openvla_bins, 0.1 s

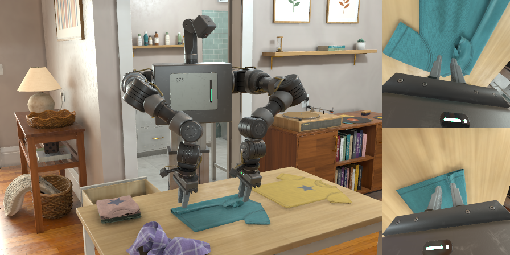R -32 278 1497, -11 90 42, -45 -42 79, 22. L 201 265 1544, -11 90 43, -45 -43 78, 22. Base. Camera 1445, -1 -98 -21

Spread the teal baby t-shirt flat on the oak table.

135 127 114 118 129 123 45 136 128 113 119 129 122 51 128 128 128
